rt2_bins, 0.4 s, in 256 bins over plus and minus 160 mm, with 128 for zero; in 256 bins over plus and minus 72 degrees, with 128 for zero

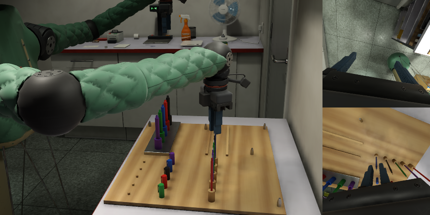R 808 -110 137, 0 0 -100, 49 -87 0, 18. L 538 692 320, 0 0 -100, 0 -100 0, 110. Base. Camera 842 -1095 555, -18 92 -34, 98 18 -4

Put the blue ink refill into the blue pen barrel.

0 128 128 128 128 128 128 255 128 128 128 128 128 128 0 128 128 128
